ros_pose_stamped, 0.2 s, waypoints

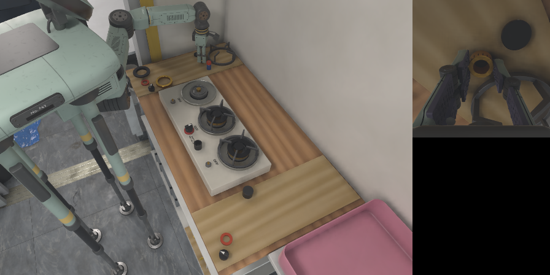R 801 129 839, 1 0 -100, 83 56 0, 31. Base. Camera -59 -781 1763, 43 44 -79, 71 -70 -1
pose: {position: {x: 0.8012, y: 0.1288, z: 0.8388}, orientation: {x: 0.467, y: 0.884, z: 0.001, w: 0.002}}
gripper: {position: 0.0313}
base: {forward: 0.0000, left: 0.0000, turn_left: 0.000}

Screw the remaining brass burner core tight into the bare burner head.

pose: {position: {x: 0.8005, y: 0.1281, z: 0.8518}, orientation: {x: 0.467, y: 0.884, z: 0.002, w: 0.003}}
gripper: {position: 0.0012}
base: {forward: -0.0001, left: -0.0002, turn_left: 0.000}
